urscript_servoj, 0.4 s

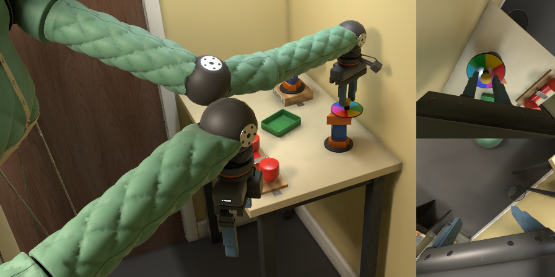R joints 72 48 -72 110 -100 98 -121, 743 -219 386, 0 0 -100, 0 100 0, 110. L joints 68 -9 83 65 -68 -84 88, 896 575 157, -1 0 -100, -60 -80 0, 31. Torso joints 910. Base. Camera 937 -899 1072, -26 78 -57, 96 24 -11
servoj([1.2636, 0.8416, -1.2494, 1.9167, -1.7412, 1.7165, -2.1130]) # right
rq_move(0) # right
servoj([1.1844, -0.1621, 1.4412, 1.1273, -1.1939, -1.4635, 1.5402]) # left
rq_move(183) # left
set_torso([0.910])
set_base([0.000, 0.000, 0.0000])

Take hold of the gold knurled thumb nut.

servoj([1.1862, -0.1631, 1.4434, 1.1272, -1.1990, -1.4614, 1.4876]) # left
rq_move(255) # left
set_base([0.000, 0.000, 0.0002])
